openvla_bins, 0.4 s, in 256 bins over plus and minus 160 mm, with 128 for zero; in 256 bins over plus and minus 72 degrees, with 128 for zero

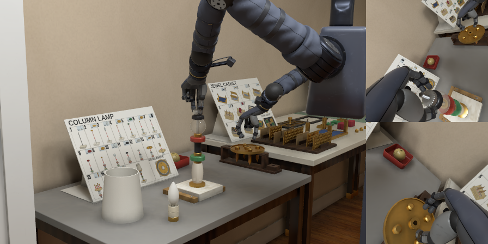R 275 59 1998, -1 98 19, -81 -12 58, 43, tips 15 18 125, 24 76 125, 6 76 125, -10 40 66, -21 39 60. L 52 -41 1619, 0 98 19, 21 18 -96, 36, tips 15 -21 124, 24 -72 126, 6 -72 126, -10 -40 66, -22 -39 59. Base. Camera 560, 0 -98 -19

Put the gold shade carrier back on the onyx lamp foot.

128 128 128 128 128 128 116 128 128 128 128 128 128 128 128 128 128 128 128 128 128 128 128 128 128 128 88 120 96 128 128 128 128 128 128 128 128 128 128 128 128 128 128 128 128 128 128
